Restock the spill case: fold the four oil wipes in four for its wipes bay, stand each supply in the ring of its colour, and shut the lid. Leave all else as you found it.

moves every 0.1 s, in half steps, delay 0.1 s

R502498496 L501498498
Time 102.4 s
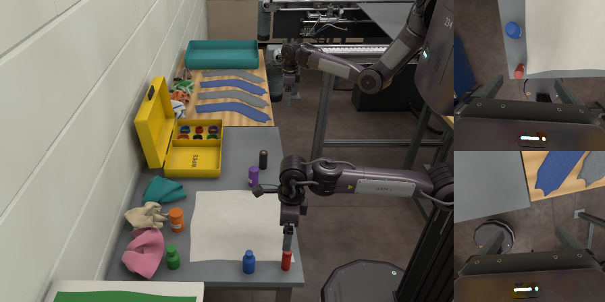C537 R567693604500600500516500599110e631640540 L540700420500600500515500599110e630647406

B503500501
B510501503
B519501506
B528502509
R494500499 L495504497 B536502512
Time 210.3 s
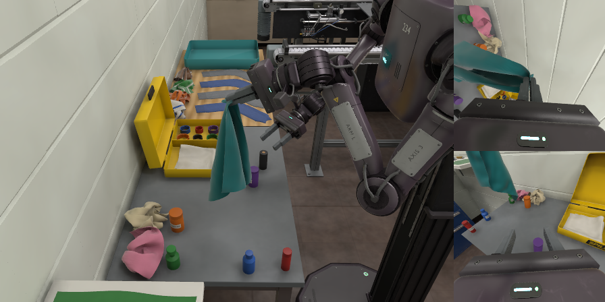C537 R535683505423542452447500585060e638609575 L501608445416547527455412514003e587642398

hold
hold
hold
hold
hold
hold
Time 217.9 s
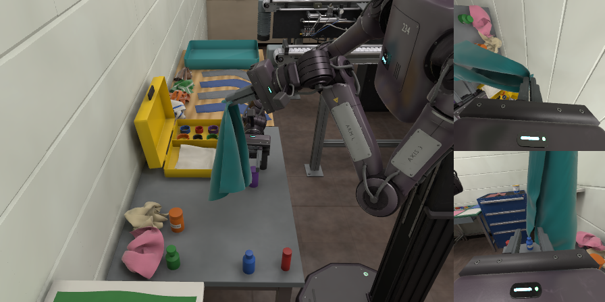C537 R516670454487514402401500513034e589627553 L501608445416547527455412514003e587642398

R504500488
hold
R502498496
hold
hold
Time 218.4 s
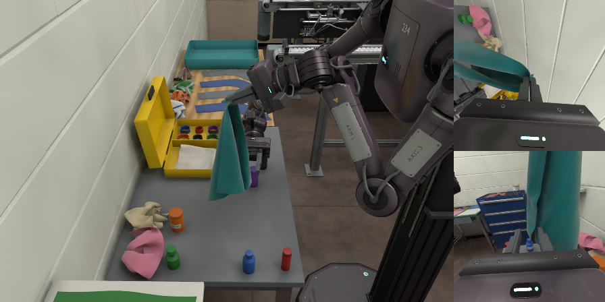C537 R515670452487514402401500513034e589628552 L501608445416547527455412514003e587642398

hold
R503498499
hold
hold
hold
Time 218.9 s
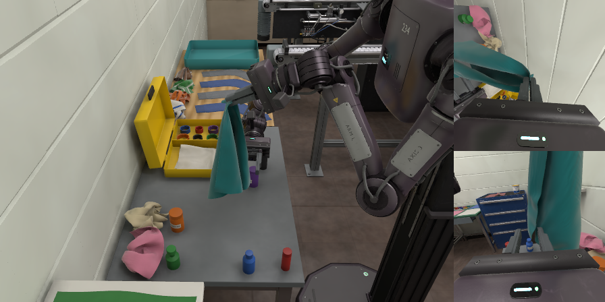C537 R515670452487514402401500513034e588628552 L501608445416547527455412514003e587642398

hold
hold
hold
hold
hold
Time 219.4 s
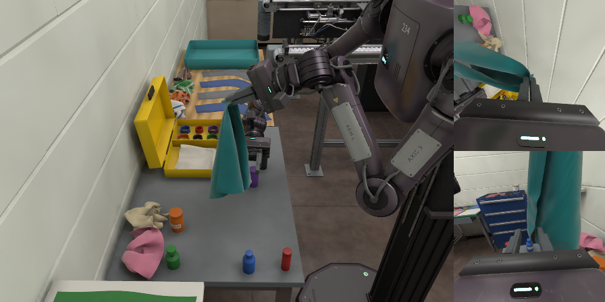C537 R515670452487514402401500513034e589628552 L501608445416547527455412514003e587642398

hold
hold
hold
hold
hold
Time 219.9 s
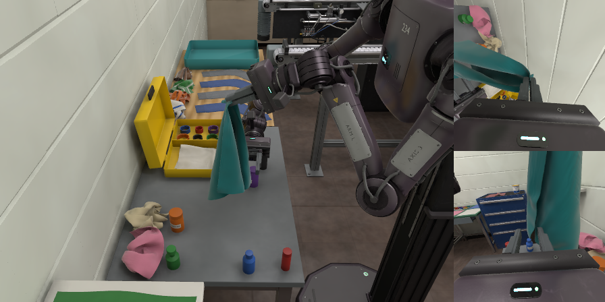C537 R515670452487514402401500513034e589628552 L501608445416547527455412514003e587642398

hold
hold
hold
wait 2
R503498495500500500493
R502498492500500500484
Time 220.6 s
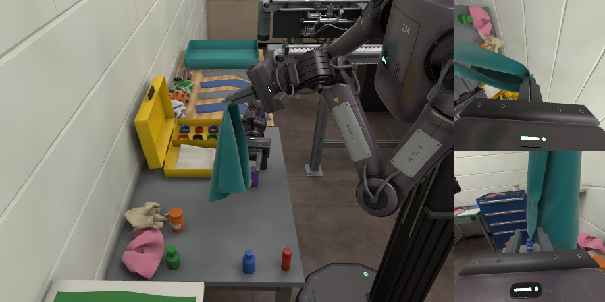C537 R515670452487514402401500513034e588628552 L501608445416547527455412514003e587642398

R503500490
R503500490500500500474
R504498493
R505498496
hold
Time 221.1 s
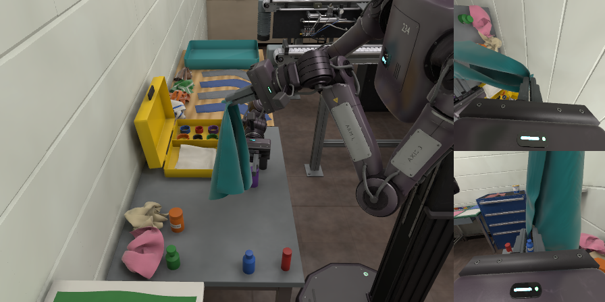C537 R515670450487514402401500513013e588628551 L501608445416547527455412514003e587642398

hold
R501500498500500500495
hold
hold
hold
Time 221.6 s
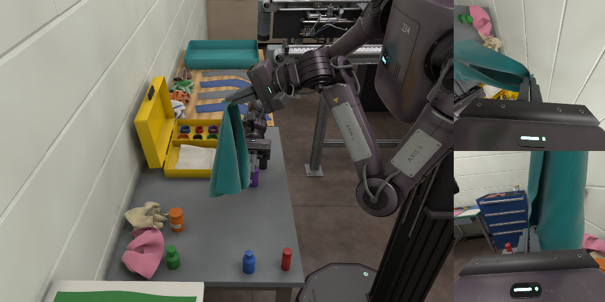C537 R516670449487514402401500513002e588628551 L501608445416547527455412514003e587642398

hold
hold
hold
R503498499
hold
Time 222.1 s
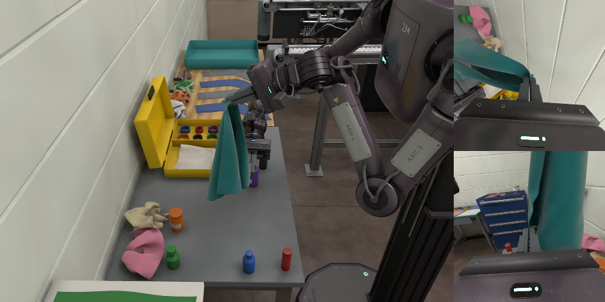C537 R516670449487514402401500513002e588628551 L501608445416547527455412514003e587642398

hold
hold
hold
hold
hold
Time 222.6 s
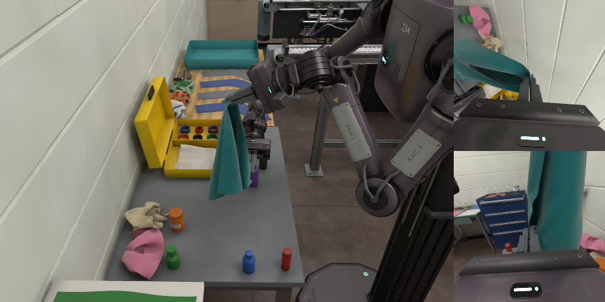C537 R516670449487514402401500513002e588628551 L501608445416547527455412514003e587642398

hold
hold
hold
hold
hold
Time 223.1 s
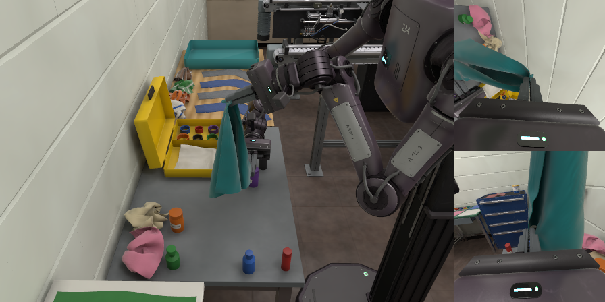C537 R516670449487514402401500513002e588628551 L501608445416547527455412514003e587642398

hold
hold
hold
hold
hold
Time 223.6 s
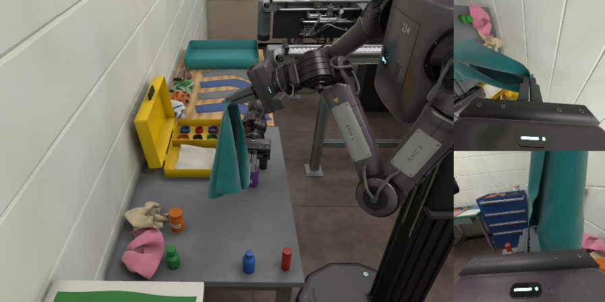C537 R516670449487514402401500513002e588628551 L501608445416547527455412514003e587642398

hold
hold
hold
hold
hold
